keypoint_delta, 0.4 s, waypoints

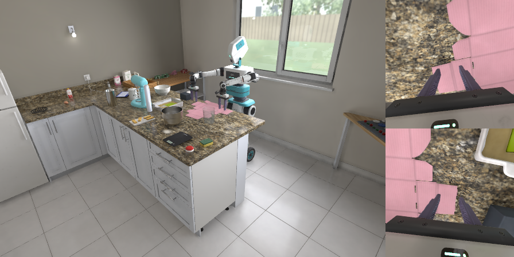R -28 918 2579, 2 100 -1, -69 3 72, 60. L 268 920 2270, -1 100 3, -69 -3 72, 60. Base. Camera 975, -2 45 89, 100 5 0

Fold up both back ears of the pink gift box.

R463515464497501498497500498 L461515464500501498500500498 B499500500
